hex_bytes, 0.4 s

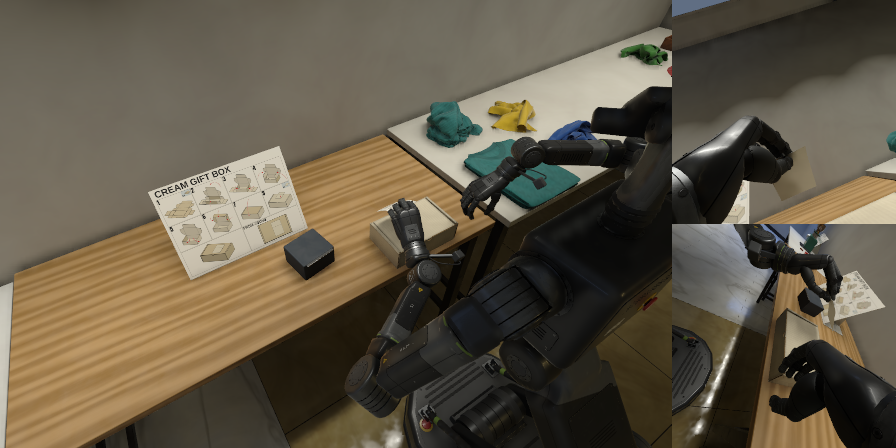R 408 811 811, 0 100 0, -97 0 -22, 36, tips 15 21 124, 21 72 125, 4 73 126, -12 73 121, -28 75 109. L 169 738 771, -10 31 95, 18 94 -29, 0, tips 16 -44 123, 21 -54 125, 4 -54 125, -12 -47 120, -27 -51 109. Base. Camera 943, -3 72 69, 100 4 0

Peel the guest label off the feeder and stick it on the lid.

7FE7FC8018008008009EA800800800800800800800800800800800800800800800AFC8B99B081589E793FFF800800800800800800800800800800800800800800800800800800
